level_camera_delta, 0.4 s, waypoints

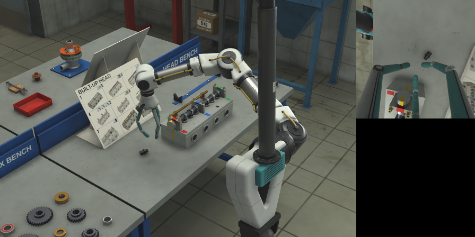R -129 1279 1842, 8 99 -6, -53 10 84, 37, tips 0 -25 199, 22 12 200, -22 13 200. Base. Camera 1388, -1 54 84, 100 2 0

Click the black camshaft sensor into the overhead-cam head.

R462531492511618500499t500500500i500500500m500500500 B500500500
